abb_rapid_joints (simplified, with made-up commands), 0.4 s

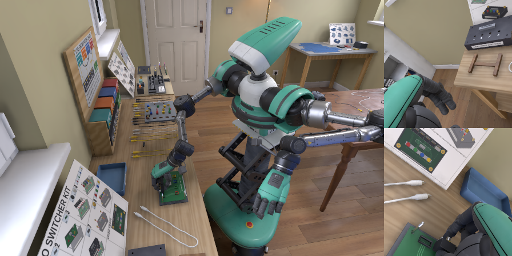R joints 79 5 -82 72 31 -88 90, 601 48 37, 0 1 -100, 92 -39 0, 6, tips 16 33 124, 16 62 125, 6 45 63, -10 43 56, -22 42 51. L joints 68 112 -54 131 72 -61 54, 420 430 202, 1 0 -100, -92 -39 -1, 22, tips 15 -28 124, 24 -65 125, 7 -65 125, -10 -40 66, -21 -39 59. Torso joints 189. Base. Camera 855 728 805, -43 -72 -54, -86 51 1
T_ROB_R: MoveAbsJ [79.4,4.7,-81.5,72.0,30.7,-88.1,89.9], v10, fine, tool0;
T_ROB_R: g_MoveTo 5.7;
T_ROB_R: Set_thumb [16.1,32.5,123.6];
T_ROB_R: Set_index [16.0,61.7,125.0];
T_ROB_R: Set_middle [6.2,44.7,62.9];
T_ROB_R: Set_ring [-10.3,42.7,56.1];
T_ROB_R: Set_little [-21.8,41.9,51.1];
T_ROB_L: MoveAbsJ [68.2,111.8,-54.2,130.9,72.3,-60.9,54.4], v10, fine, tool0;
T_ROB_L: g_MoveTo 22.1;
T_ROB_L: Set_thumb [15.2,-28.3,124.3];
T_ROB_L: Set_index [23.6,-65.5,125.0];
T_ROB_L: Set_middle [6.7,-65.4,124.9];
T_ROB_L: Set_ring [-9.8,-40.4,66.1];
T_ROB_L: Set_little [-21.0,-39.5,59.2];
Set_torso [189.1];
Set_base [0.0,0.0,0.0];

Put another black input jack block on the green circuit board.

T_ROB_R: MoveAbsJ [79.7,4.8,-81.1,72.3,31.0,-88.6,89.6], v20, fine, tool0;
T_ROB_R: g_MoveTo 0.0;
T_ROB_R: Set_thumb [17.1,51.4,117.7];
T_ROB_R: Set_index [19.0,42.6,118.0];
T_ROB_R: Set_middle [6.2,45.7,61.9];
T_ROB_R: Set_ring [-10.5,42.9,55.8];
T_ROB_R: Set_little [-21.8,41.9,50.1];
T_ROB_L: MoveAbsJ [68.2,111.8,-54.2,130.9,72.3,-60.9,54.3], v10, fine, tool0;
T_ROB_L: g_MoveTo 21.9;
T_ROB_L: Set_thumb [15.3,-28.1,124.3];
T_ROB_L: Set_index [23.6,-64.8,125.0];
T_ROB_L: Set_little [-20.7,-39.4,59.2];
Set_base [0.0,0.1,0.0];
